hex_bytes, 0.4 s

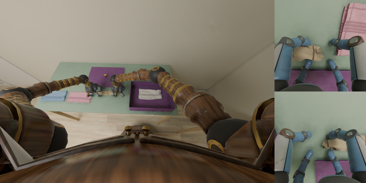R -206 963 487, -1 100 2, -69 -2 73, 76, tips 0 -48 179, 47 0 179, 0 47 179, -47 0 179. L -477 964 489, 2 100 2, -73 3 -68, 85, tips 0 53 179, 52 0 179, 0 -52 179, -53 0 179. Base. Head 0 62. Camera 1786, 0 89 46, 100 0 0

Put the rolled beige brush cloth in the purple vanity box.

8017FC81C8008008009F38008077F47EB8007F48007EB7F481B8007F480280481F7FF80F7FD9338007EA80C7E580080180081B801816800801800800800800800
